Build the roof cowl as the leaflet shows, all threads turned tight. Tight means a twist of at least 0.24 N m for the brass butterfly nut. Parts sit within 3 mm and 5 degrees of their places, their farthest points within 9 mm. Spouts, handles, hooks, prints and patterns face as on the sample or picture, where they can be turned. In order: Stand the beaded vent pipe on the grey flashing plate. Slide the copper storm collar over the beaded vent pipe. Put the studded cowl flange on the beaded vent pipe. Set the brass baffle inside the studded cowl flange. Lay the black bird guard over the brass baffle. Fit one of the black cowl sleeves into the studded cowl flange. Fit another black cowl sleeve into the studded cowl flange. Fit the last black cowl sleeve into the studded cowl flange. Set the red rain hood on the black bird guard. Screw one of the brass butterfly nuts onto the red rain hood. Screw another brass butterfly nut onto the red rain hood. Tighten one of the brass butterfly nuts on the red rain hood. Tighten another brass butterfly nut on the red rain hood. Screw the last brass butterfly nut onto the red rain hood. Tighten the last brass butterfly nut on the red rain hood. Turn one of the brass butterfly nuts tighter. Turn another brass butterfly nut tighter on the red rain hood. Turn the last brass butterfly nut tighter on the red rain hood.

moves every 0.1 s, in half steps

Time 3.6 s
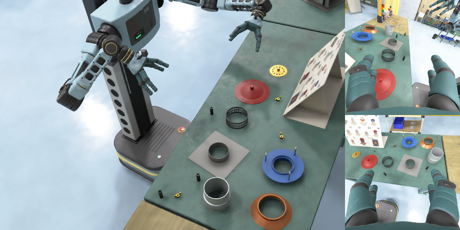C547 R450781553570568479467505406112t519434631i519566631m481566631r481434631e355794551 L544810632452533418412475541112t519566631i519434631m481434631r481566631e509809720

R498500502 L498498502
R498506500500500502500 L498492502
R500516500502502504500 L498482502
R502536498503502510500 L498462502
R504560498506504519500 L498438502
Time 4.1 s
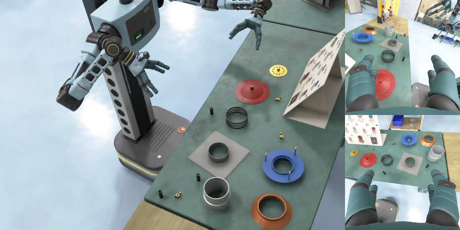C547 R450785553568571479466505406112t519434631i519566631m481566631r481434631e355794551 L544806632452533419412475541112t519566631i519434631m481434631r481566631e510808720

R504584502507506527500 L498418502
R501602508509506533500 L498406502
R496614516511508535500 L498412502
R490618523513508535500e497444492 L498430502
R485618525513508535500e511470489 L498454502
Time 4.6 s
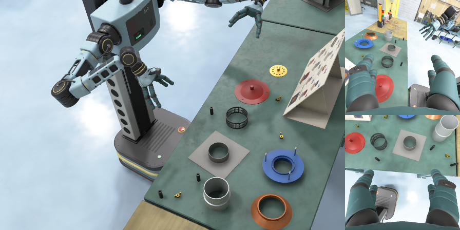C547 R450808556547586482460503408112t519434631i519566631m481566631r481434631e353786550 L544789632452533419412475541112t519566631i519434631m481434631r481566631e513802718

R483618526513508535500
R483614524513506535500
R487608525513506533500
R490592521511504529500
R492572515508504523500 L498498502
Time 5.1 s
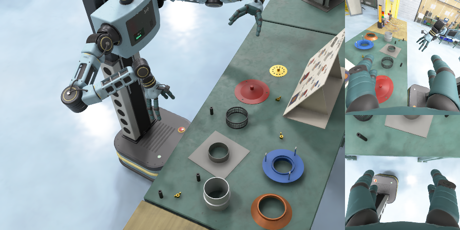C547 R447831560525596488456500410112t519434631i519566631m481566631r481434631e360795549 L544787632452533419413475541112t519566631i519434631m481434631r481566631e514801718

R495546512505502515500
hold
hold
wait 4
R498498500 L496498502
hold
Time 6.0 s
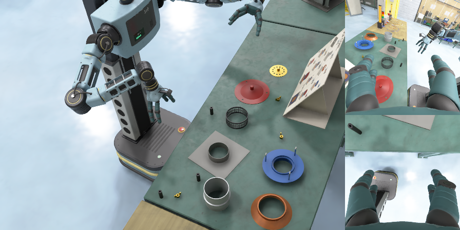C547 R447836561520597490455500411112t519434631i519566631m481566631r481434631e363799549 L544787632452533419413475541112t519566631i519434631m481434631r481566631e514801718

hold
hold
hold
B504498500
B511494500
B519490500
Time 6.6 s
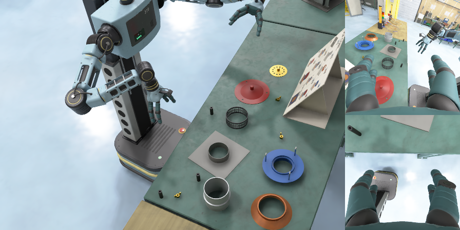C547 R448835559520597489455499411112t519434631i519566631m481566631r481434631e364799547 L545786630452532418412475541112t519566631i519434631m481434631r481566631e515801716

R501502494 B527486501
B534483501
R498500498 B539480501
B544477500
B549475501
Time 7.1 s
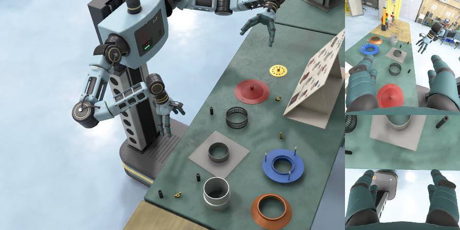C547 R459835538520597489455499410112t519434631i519566631m481566631r481434631e374799528 L556787609452532418412475541112t519566631i519434631m481434631r481566631e525801697

B553473501
B555471501
B557470501
B558470501
B558471501
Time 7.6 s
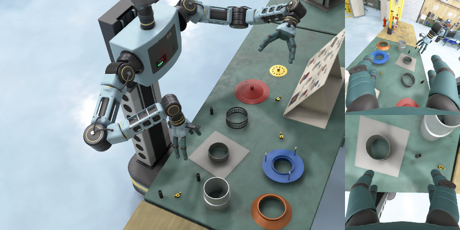C547 R476835507520597490456500410112t519434631i519566631m481566631r481434631e391799498 L573787579453533418412475541112t519566631i519434631m481434631r481566631e541801668

B556471501
B554472501
B551473501
B547476501
B542478501
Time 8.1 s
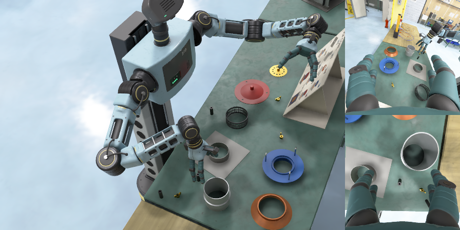C547 R491836480520597490456500410112t519434631i519566631m481566631r481434631e406798470 L588787552453533418412475540112t519566631i519434631m481434631r481566631e556801640

B536481501
B530484500
B523488500
B516492500
L497498506 B509496500
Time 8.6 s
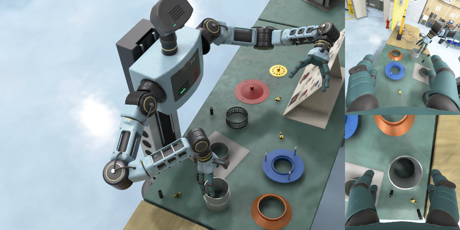C547 R498836467520597490456500410112t519434631i519566631m481566631r481434631e414798455 L595787539453533418412475540112t519566631i519434631m481434631r481566631e564801625

hold
hold
hold
hold
hold
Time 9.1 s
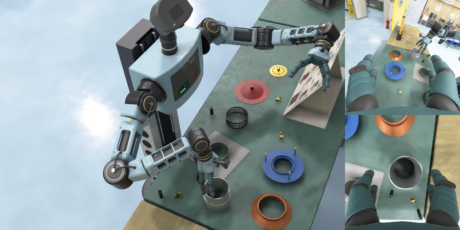C547 R498835467520597490456500410112t519434631i519566631m481566631r481434631e415799454 L595787539453533418412475540112t519566631i519434631m481434631r481566631e564801624

hold
hold
hold
R498502500
R498508496
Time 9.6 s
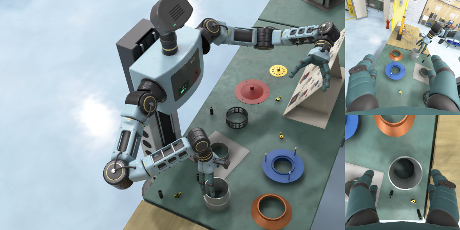C547 R499836467520597490456500410112t519434631i519566631m481566631r481434631e415799454 L595787539453533418412475540112t519566631i519434631m481434631r481566631e564801624

R499516492500502500500
R499520490
R499520490
R499518492500502498500
R498518496
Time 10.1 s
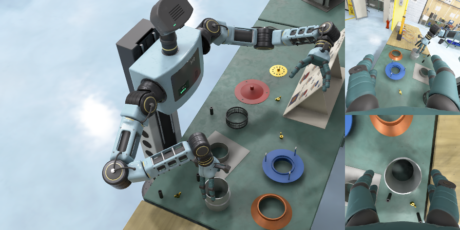C547 R499840465520597490455500411112t519434631i519566631m481566631r481434631e414799454 L595787539453533418412475540112t519566631i519434631m481434631r481566631e564801624

R500520500
R498528500
R498538502
R498546502
R498546502
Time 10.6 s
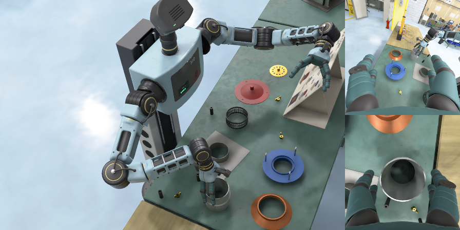C547 R499847464520597490455500411112t519434631i519566631m481566631r481434631e413800455 L595787539453533418412475540112t519566631i519434631m481434631r481566631e564801624

R498534502
R498522502
hold
hold
hold
Rt500505500i500495500m500495500r500505500
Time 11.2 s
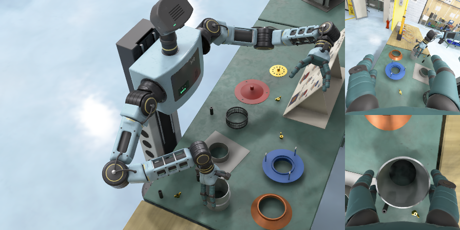C547 R499851465520597490455500411112t519434631i519566631m481566631r481434631e412801456 L595787539453533418412475540112t519566631i519434631m481434631r481566631e564801624

R498500500
Rt500505500
Rt500504500i500496500m500496500r500504500
Rt500504500i500496500m500496500r500504500
Rt500504500i500496500m500496500r500504500
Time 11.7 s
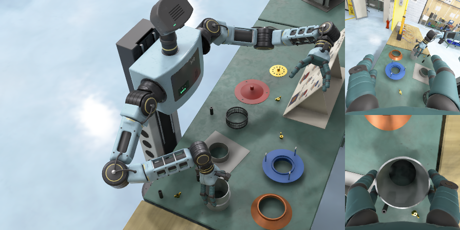C547 R499851464520597490455500411101t519442631i519559631m481559631r481441631e412801456 L595787539453533418412475540112t519566631i519434631m481434631r481566631e564801624

Rt500504500i500496500m500496500r500504500
Rt500504500i500496500m500496500r500504500
Rt500504500i500496500m500496500r500504500
Rt500499500i500501500m500496500r500504500
Rm500496500r500504500
Rm500501500r500504500
Rt500507501i500490501m500492501r500508501
Rt500520501i500469501m500471500r500528500
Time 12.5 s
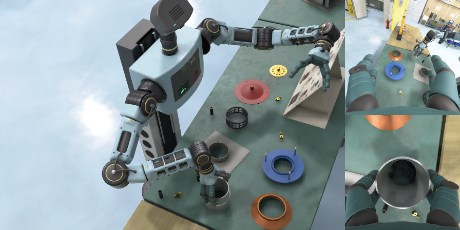C547 R499851464520597490455500411093t519446632i519555631m481553631r481449631e412801456 L595787539453533418412475540112t519566631i519434631m481434631r481566631e564801624

Rt500532499i500452495m500453494r500546494
Rt500533497i500449492m500449490r500551490
hold
hold
hold
R500488502
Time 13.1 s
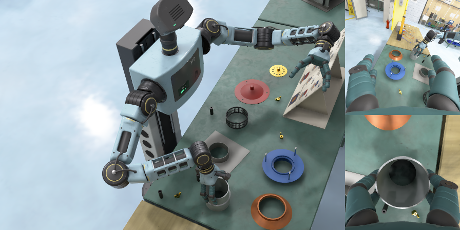C547 R499851464520597490455500411086t519450631i519552632m481550632r481450632e412801456 L595787539453533418412475540112t519566631i519434631m481434631r481566631e564801624

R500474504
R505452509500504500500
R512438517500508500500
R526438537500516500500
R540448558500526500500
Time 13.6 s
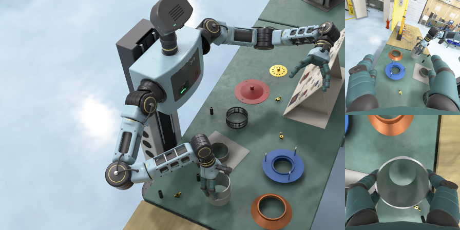C547 R501843467520597489451500413085t519450631i519552632m481550632r481450632e417803455 L595787539453533418412475540112t519566631i519434631m481434631r481566631e564801624

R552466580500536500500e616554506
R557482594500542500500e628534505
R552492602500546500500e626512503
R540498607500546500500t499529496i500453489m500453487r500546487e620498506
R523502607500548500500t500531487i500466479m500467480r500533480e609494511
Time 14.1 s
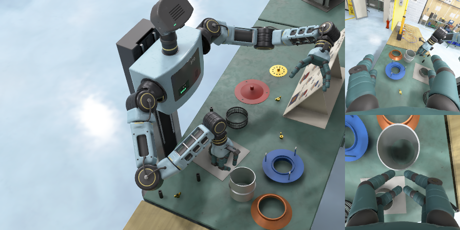C547 R512838486515598484427500432011t519480629i519507626m481506625r481494625e443810456 L595787539453533418412475540112t519566631i519434631m481434631r481566631e564801624

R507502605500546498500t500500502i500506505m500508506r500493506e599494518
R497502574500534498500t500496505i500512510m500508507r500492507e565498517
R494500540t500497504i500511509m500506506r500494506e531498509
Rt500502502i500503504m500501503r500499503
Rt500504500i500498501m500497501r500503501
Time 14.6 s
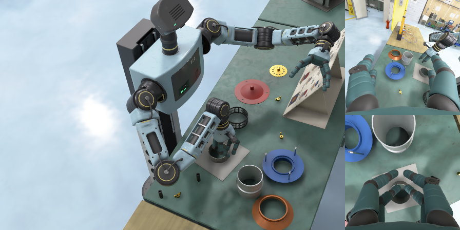C547 R513839500512597480414500449009t519485631i519510631m481512631r481489631e456809459 L595787539453533418412475540112t519566631i519434631m481434631r481566631e564801624

Rt500505500i500496500m500495500r500504500
Rt500505500i500495500m500495500r500505500
Rt500505500m500495500r500505500
Rt500492500i500512500m500510500r500489500
R496498496t500479500i500525500m500523500r500477500e498492496
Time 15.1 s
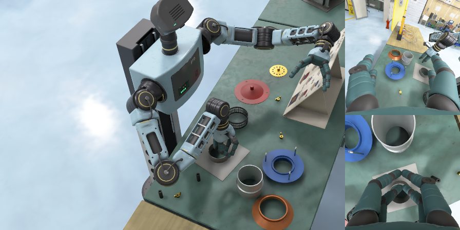C547 R513839500512597481414500449002t519489631i519507631m481509632r481492631e455809459 L595787539453533418412475540112t519566631i519434631m481434631r481566631e564801624

R495498489t500469500i500535500m500534500r500466500e491484487
R494498479t500464500i500539500m500538500r500462500e486476482
R493496469502502500500t500463499i500540499m500540499r500460499e478470478 L494500497
R492496461t500475499e469464473 L489504493502498498500
R492496455504502502500t500487498e467458473 L478512482507498495500
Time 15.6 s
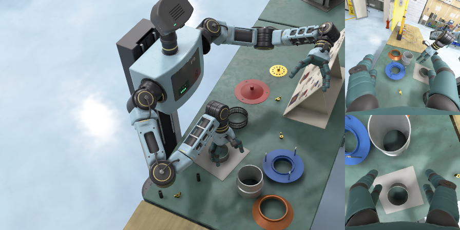C547 R512838496511598481414500450105t519438632i519559632m481560632r481440632e452804455 L595787539453533418412475540112t519566631i519434631m481434631r481566631e564801625

R491494453t500496500e465454472 L463524466513496491500
R491494453504500502500e464454476 L447536450519494488500
R491494453 L432546437523492486500
R491494451504502500500i500501500 L423552428526492483500
R491496451 L417558423528490483500
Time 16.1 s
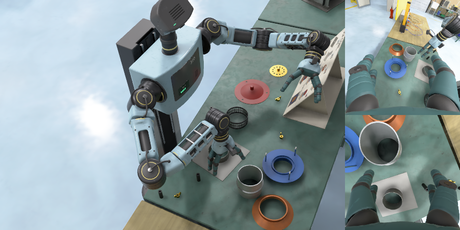C547 R510837485510598483413500450112t519434632i519566631m481566631r481434631e444796450 L584795528460548422408477533112t519566631i519434631m481434631r481566631e563803625

R491496453504502502500 L415558421528490483500
R491496453 L415558421528490483500
R491494453502502502500 L415558421528490483500
R491494453502502502500 L417558421530490483500
R491494453 L415558421530490483500
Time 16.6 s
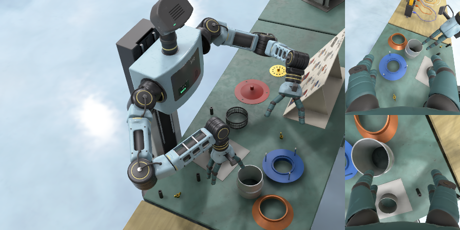C547 R509837475508599486413500451112t519434632i519566631m481566631r481434631e437792449 L567809511473568432404483522112t519566631i519434631m481434631r481566631e564804616

R493496453504500500500 L415558421530490483500
R491496453 L417558421530490483500
R491494453504502500500 L417558421530490483500
R490494455502502502500 L417558421530490483500e474492383
R493494453502502502500 L417558421532490485500
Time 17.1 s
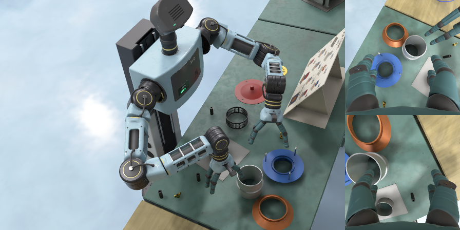C547 R507836465507599488412500452112t519434632i519566631m481566631r481434631e431790448 L550822494486584448401491512112t519566631i519434631m481434631r481566631e562802595

R492494455 L417558421530490485500
R492494455502502502500 L423554426530490485500
R492494455502502502500 L430548435525490486500
R492494455504502502500 L445538450519492490500
R492494455 L461528466515494493500
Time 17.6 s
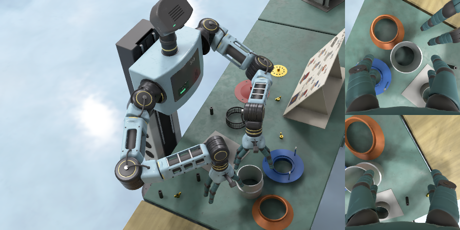C547 R506835454505599490412500453112t519434632i519566631m481566631r481434631e428788448 L535834479497594466400498504112t519566631i519434631m481434631r481566631e551798571

R492494455502500500500 L480514482
R492494457502500500500
R492494457
R492494457502502502500
R492494457502502502500
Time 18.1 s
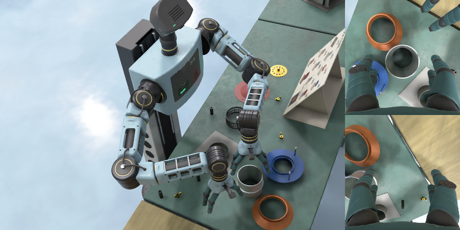C547 R504834444504600492412500453112t519434632i519566631m481566631r481434631e426787448 L532836476499595469400500503112t519566631i519434631m481434631r481566631e548797567

R494494461
R495496471
R496496481500500500500
hold
hold
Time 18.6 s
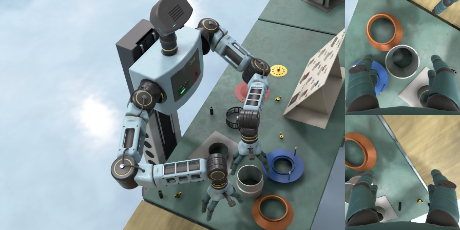C547 R503834438504600494411500454112t519434632i519566631m481566631r481434631e425786448 L532836476499595469400500503112t519566631i519434631m481434631r481566631e548797567

hold
R500498502
hold
hold
L500500504
hold
hold
L500498504
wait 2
L500508502
L498520502
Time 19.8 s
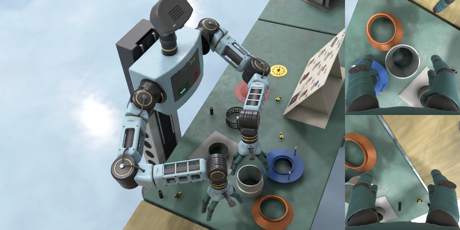C547 R503833438504600493411500454112t519434632i519566631m481566631r481434631e425786448 L533837476499595469400500503112t519566631i519434631m481434631r481566631e548797567

L498540502
L498556504498500498500
L498562504
L498560504
L498546504e488524503
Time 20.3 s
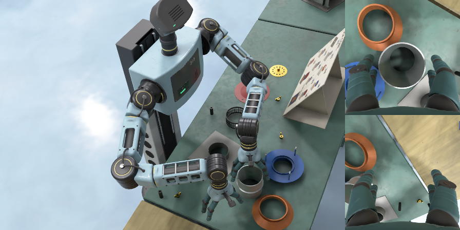C547 R503833438504600493411500454112t519434632i519566631m481566631r481434631e425786448 L532848476500595469400501503112t519566631i519434631m481434631r481566631e547802569

L500530502
L500514502
hold
hold
Lt500495500i500505500m500505500r500495500
hold
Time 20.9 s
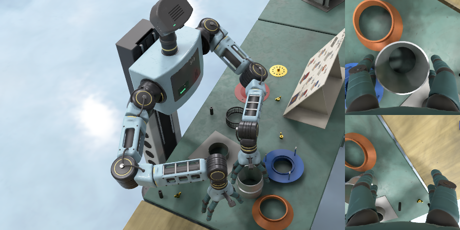C547 R503833437504600493411500454112t519434632i519566631m481566631r481434631e425786448 L532851476500595469400501503112t519565631i519435631m481435631r481565631e546804569

Lt500495500i500505500m500505500r500495500
Lt500495500i500505500m500505500r500495500
Lt500495500i500505500m500505500r500495500
Lt500496500i500504500m500504500r500496500
Lt500496500i500504500m500504500r500496500
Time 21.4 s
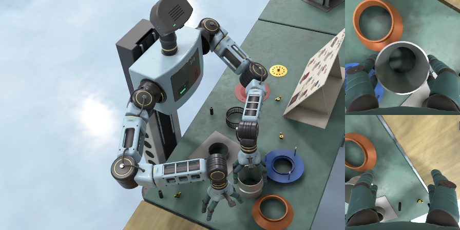C547 R503833437504600494411500454112t519434632i519566631m481566631r481434631e425786448 L532851476500595469400501503095t519555631i519444631m481444631r481556631e546804569

Lt500496500i500504500m500504500r500496500
L498500504t500501500i500499500m500504500r500496500
Li500499500m500504500r500496500
Lm500504500r500496500
Lt500494501i500509502m500508501r500492501
Lt500480501i500529501m500527500r500473500
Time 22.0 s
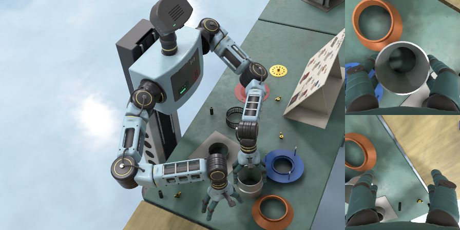C547 R503833438504600493411500454112t519434632i519566631m481566631r481434631e425786448 L532852476500595469400501503092t519554632i519445632m481448631r481552631e546804569

Lt500468499i500547496m500546494r500454494
Lt500467497i500551492m500551490r500448490
Lt500468498m500551490
Lm500551490
Lt499469498
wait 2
L500488502t499473499i500545495m500545493r500455493
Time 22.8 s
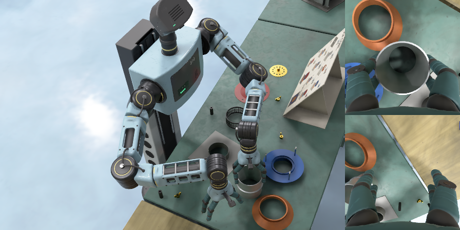C547 R503833438504600494411500454112t519434632i519566631m481566631r481434631e425786448 L532851476500595469400501503086t519551631i519448632m481450631r481550632e546804569

L500476504t499475500i500541497m500542495r500458495
L497454508t499477500i500538497m500539496r500461496
L492440515500502500500t500478501i500536498m500537497r500463497
L480436534500504500500t500479501i500535498m500536497r500464497
L469444553500508500500i500534499m500535498r500465498
